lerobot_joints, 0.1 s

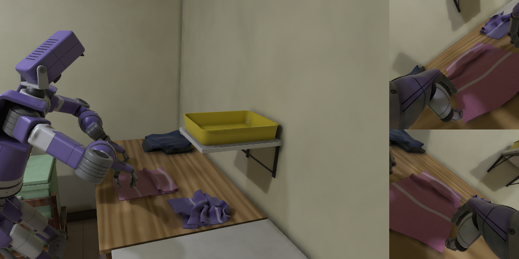R joints 92 42 -99 128 22 -84 94, 423 -78 73, 1 0 -100, 100 2 1, 39, tips 15 20 124, 21 74 126, 4 74 126, -13 74 122. L joints 85 57 -92 133 19 -77 87, 414 151 73, 1 0 -100, -100 -1 -1, 39, tips 15 -20 124, 21 -74 126, 4 -74 125, -13 -75 122. Torso joints 425. Base. Camera 295 -1296 731, 34 89 -30, 94 -34 4
{"right_j1.pos": 91.8, "right_j2.pos": 41.6, "right_j3.pos": -98.7, "right_j4.pos": 128.4, "right_j5.pos": 22.0, "right_j6.pos": -83.8, "right_j7.pos": 93.9, "right_grip.pos": 41, "right_thumb_x.pos": 14.9, "right_thumb_y.pos": 19.9, "right_thumb_z.pos": 124.3, "right_index_x.pos": 21.1, "right_index_y.pos": 73.7, "right_index_z.pos": 125.8, "right_middle_x.pos": 3.7, "right_middle_y.pos": 73.9, "right_middle_z.pos": 125.7, "right_ring_x.pos": -12.8, "right_ring_y.pos": 74.4, "right_ring_z.pos": 121.5, "left_j1.pos": 84.7, "left_j2.pos": 56.9, "left_j3.pos": -92.2, "left_j4.pos": 133.4, "left_j5.pos": 19.3, "left_j6.pos": -77.2, "left_j7.pos": 87.0, "left_grip.pos": 41, "left_thumb_x.pos": 14.8, "left_thumb_y.pos": -19.7, "left_thumb_z.pos": 124.3, "left_index_x.pos": 21.1, "left_index_y.pos": -74.0, "left_index_z.pos": 125.7, "left_middle_x.pos": 3.8, "left_middle_y.pos": -74.2, "left_middle_z.pos": 125.0, "left_ring_x.pos": -13.0, "left_ring_y.pos": -74.8, "left_ring_z.pos": 121.9, "t1.pos": 425.2, "forward.pos": 0.0, "left.pos": 0.0, "turn_left.pos": 0.0}

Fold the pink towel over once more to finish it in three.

{"right_j1.pos": 90.7, "right_j2.pos": 41.9, "right_j3.pos": -99.1, "right_j4.pos": 129.7, "right_j5.pos": 20.7, "right_j6.pos": -84.8, "right_j7.pos": 94.7, "right_grip.pos": 42, "right_thumb_x.pos": 15.0, "right_thumb_y.pos": 19.4, "right_thumb_z.pos": 124.3, "right_index_x.pos": 21.1, "right_index_y.pos": 73.9, "right_index_z.pos": 125.8, "right_middle_x.pos": 3.7, "right_middle_y.pos": 74.1, "right_middle_z.pos": 125.7, "right_ring_x.pos": -12.8, "right_ring_y.pos": 74.6, "right_ring_z.pos": 121.5, "left_j1.pos": 83.4, "left_j2.pos": 57.2, "left_j3.pos": -92.7, "left_j4.pos": 134.6, "left_j5.pos": 17.9, "left_j6.pos": -77.9, "left_j7.pos": 87.8, "left_grip.pos": 42, "left_thumb_x.pos": 14.9, "left_thumb_y.pos": -19.9, "left_thumb_z.pos": 124.3, "left_index_x.pos": 21.0, "left_index_y.pos": -74.2, "left_index_z.pos": 125.7, "left_middle_x.pos": 3.8, "left_middle_y.pos": -74.4, "left_middle_z.pos": 124.9, "left_ring_x.pos": -13.0, "left_ring_y.pos": -75.0, "left_ring_z.pos": 121.8, "t1.pos": 425.3, "forward.pos": 0.0, "left.pos": 0.0, "turn_left.pos": 0.0}
